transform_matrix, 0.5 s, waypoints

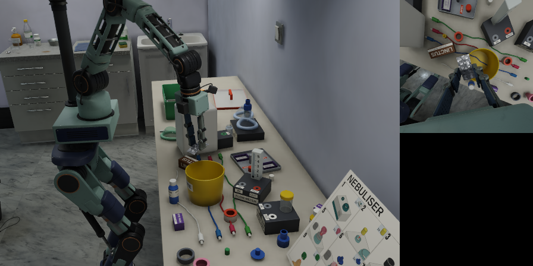R 423 -334 195, 8 8 -99, 66 -75 -1, 35. Base. Camera 362 -1514 793, 6 90 -43, 100 -7 -2
matrix: 0.744 0.663 0.084 0.423 0.658 -0.749 0.081 -0.334 0.116 -0.005 -0.993 0.195; gripper: 0.035
base: 0.000 0.000 0.000

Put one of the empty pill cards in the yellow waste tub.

matrix: 0.855 0.507 0.107 0.428 0.504 -0.862 0.055 -0.385 0.120 0.006 -0.993 0.148; gripper: 0.031
